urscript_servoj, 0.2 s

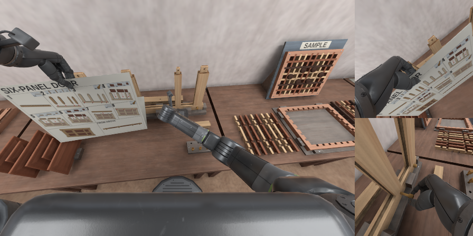R joints 38 -2 -59 72 -10 -97 149, 530 -10 65, 54 22 -81, 12 -98 -18, 3, tips 15 34 125, 16 59 125, 7 45 63, -10 43 56, -22 42 51. L joints 80 83 -52 121 81 -85 37, 394 372 410, 0 0 -100, -100 -2 0, 0, tips 16 -40 125, 22 -53 125, 6 -51 125, -12 -49 121, -28 -51 109. Torso joints 394. Base. Head 0 55. Camera 63 2 676, 57 0 -82, 0 -100 0
servoj([0.6654, -0.0297, -1.0290, 1.2644, -0.1745, -1.6935, 2.5964]) # right
rq_move(246) # right
set_thumb([0.015, 0.034, 0.125]) # right
set_index([0.016, 0.059, 0.125]) # right
set_middle([0.007, 0.045, 0.063]) # right
set_ring([-0.010, 0.043, 0.056]) # right
set_little([-0.022, 0.042, 0.051]) # right
servoj([1.3895, 1.4464, -0.9091, 2.1043, 1.4052, -1.4855, 0.6474]) # left
rq_move(255) # left
set_thumb([0.016, -0.040, 0.125]) # left
set_index([0.022, -0.053, 0.125]) # left
set_middle([0.006, -0.051, 0.125]) # left
set_ring([-0.012, -0.049, 0.121]) # left
set_little([-0.028, -0.051, 0.109]) # left
set_torso([0.394])
set_base([0.000, 0.000, 0.0000])
set_head([-0.0013, 0.9583])

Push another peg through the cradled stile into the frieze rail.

servoj([0.6844, -0.0401, -1.0301, 1.2235, -0.1633, -1.6712, 2.5983]) # right
rq_move(255) # right
set_thumb([0.017, 0.049, 0.120]) # right
set_index([0.018, 0.045, 0.121]) # right
servoj([1.3895, 1.4465, -0.9089, 2.1049, 1.4035, -1.4854, 0.6489]) # left
set_thumb([0.016, -0.065, 0.113]) # left
set_index([0.020, -0.039, 0.119]) # left
set_middle([0.005, -0.041, 0.119]) # left
set_ring([-0.012, -0.046, 0.119]) # left
set_little([-0.027, -0.051, 0.109]) # left
